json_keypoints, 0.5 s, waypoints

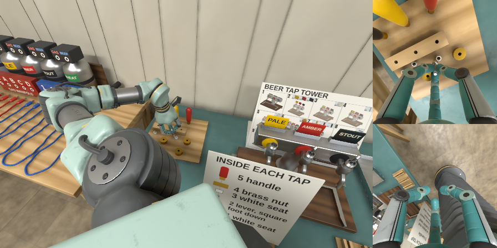R 395 -258 371, 0 0 -100, -99 14 0, 24, tips 0 -20 147, 17 10 147, -17 10 146. L 218 625 77, 20 7 -98, 83 -54 13, 4, tips 0 10 147, 8 -4 147, -8 -5 147. Base. Head 67 44. Camera 56 77 664, 28 66 -70, 92 -40 0
{"right": {"points": [395.9, -257.8, 490.6, 417.0, -261.2, 370.5, 373.8, -254.9, 370.7], "thumb": [0.0, -20.0, 146.9], "index": [17.0, 10.3, 146.5], "middle": [-17.0, 9.6, 146.4]}, "left": {"points": [193.9, 616.7, 193.9, 227.6, 619.0, 78.1, 208.1, 631.8, 75.1], "thumb": [0.0, 10.3, 146.6], "index": [8.3, -4.3, 146.9], "middle": [-8.3, -4.8, 146.9]}, "base": [0.0, 0.0, 0.000], "head": [1.162, 0.770]}

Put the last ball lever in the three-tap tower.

{"right": {"points": [395.9, -258.0, 490.6, 416.9, -261.3, 370.5, 374.0, -255.0, 370.7], "thumb": [0.0, -20.2, 146.9], "index": [16.3, 9.9, 146.3], "middle": [-16.9, 9.7, 146.4]}, "left": {"points": [197.6, 608.5, 222.0, 230.0, 611.6, 106.0, 213.4, 622.4, 103.4], "thumb": [0.0, 4.4, 143.4], "index": [2.0, -0.1, 143.5], "middle": [-1.3, 0.3, 142.8]}, "head": [1.160, 0.770]}
